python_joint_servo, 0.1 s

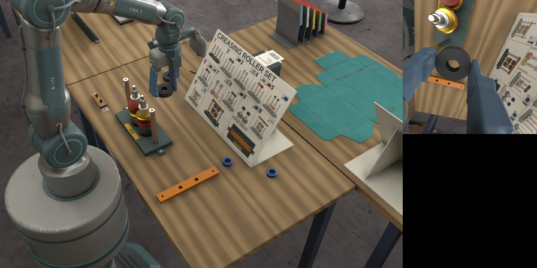R joints 5 3 120 -1 57 98, 425 -34 226, -1 -1 -100, 98 -20 -1, 55. Torso joints 158. Base. Camera -264 -873 1111, 49 50 -71, 71 -70 0
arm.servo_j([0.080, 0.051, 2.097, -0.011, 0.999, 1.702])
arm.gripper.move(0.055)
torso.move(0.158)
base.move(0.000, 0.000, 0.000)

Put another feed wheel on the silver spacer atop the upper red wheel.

arm.servo_j([-0.065, 0.022, 2.143, 0.003, 0.985, 1.839])
arm.gripper.move(0.047)
